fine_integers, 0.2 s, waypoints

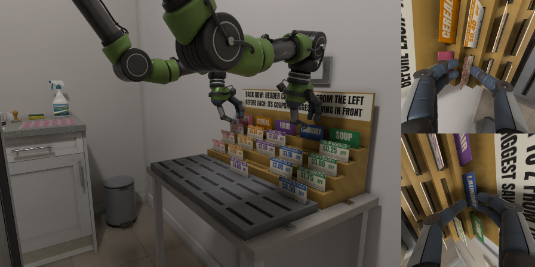R 725 -101 173, 58 15 -80, 81 -10 57, 20, tips 0 -12 145, 12 25 147, -12 25 147. L 691 211 150, 53 -15 -83, -85 -9 -52, 20, tips 0 12 145, 12 -25 147, -12 -24 147. Base. Camera 23 -637 305, 50 84 -20, 86 -51 -1
72517,-10142,17300,19674,18737,7907,1985,0,-1207,14537,1151,2487,14656,-1151,2490,14650,69052,21092,15002,-20113,19109,-7426,1958,0,1202,14539,1152,-2489,14705,-1151,-2442,14675,0,0,0

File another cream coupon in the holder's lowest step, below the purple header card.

67374,-12891,16300,19643,18709,7959,1963,0,-1234,14547,1151,2496,14650,-1151,2500,14644,65112,16458,15002,-20102,19089,-7399,1947,0,1240,14590,1151,-2520,14657,-1151,-2431,14680,56,38,-3
